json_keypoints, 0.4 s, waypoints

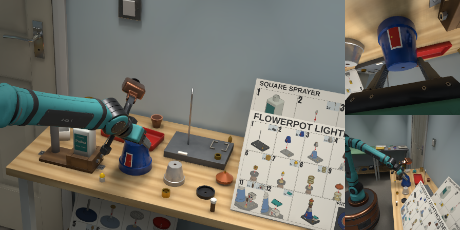R 707 -35 97, 68 9 -73, -12 99 0, 75. Camera -545 -969 1069, 73 47 -49, 56 -82 5
{"arm": {"points": [625.1, -44.8, 184.0, 712.6, -81.7, 96.6, 700.9, 12.6, 96.8]}}

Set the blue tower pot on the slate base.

{"arm": {"points": [625.6, -44.8, 199.4, 712.5, -76.7, 112.0, 702.0, 7.7, 112.2]}}
